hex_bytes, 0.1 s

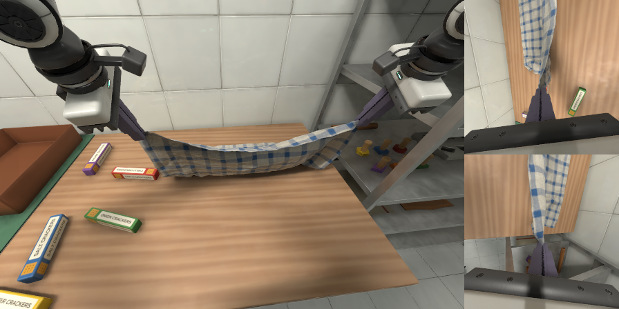R 342 242 391, 9 90 42, -4 -42 91, 2. L -222 240 329, -4 91 41, 19 42 -89, 2. Base. Head -6 43. Camera 498, 0 68 73, 100 0 0

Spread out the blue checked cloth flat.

7FE6F987C85E7FB805FD67E890687C7A37F87FFFFF800800800800800
